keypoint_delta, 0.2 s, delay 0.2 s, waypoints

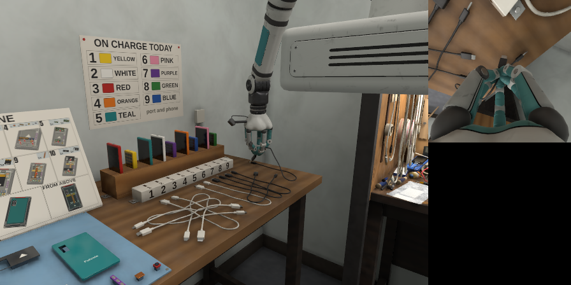R 163 285 1056, 2 100 7, 80 -6 59, 1, tips 0 -6 144, 10 -3 147, 4 7 144, -6 9 146, -10 -2 147. Base. Camera 354, 0 23 97, 100 1 0

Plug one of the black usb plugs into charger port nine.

R500500500504500503496500497t500515490i487504492m493489491r508489492l511502494 B500500500
